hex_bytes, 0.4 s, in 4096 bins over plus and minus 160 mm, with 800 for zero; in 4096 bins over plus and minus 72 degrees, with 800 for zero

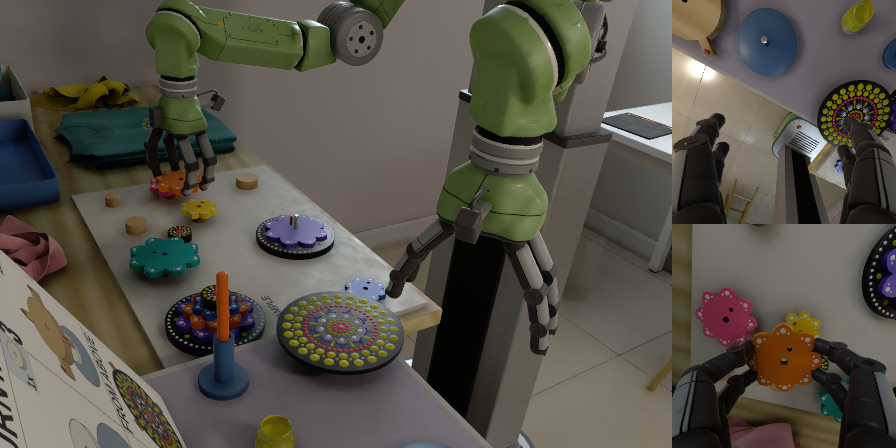R -230 471 1004, -1 100 0, 76 1 -65, 61, tips 18 -38 147, 18 38 146, -18 38 146, -18 -38 146. L 163 354 514, 0 100 0, -86 0 50, 126, tips 18 74 147, 18 -74 147, -18 -74 147, -18 74 147. Base. Camera 1338, 4 47 88, 100 -8 0

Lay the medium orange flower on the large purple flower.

974B378277FF7F64B9A258008008008008008008008008008008008008037FD802800800800000800800800800800800800800800800800800800800800
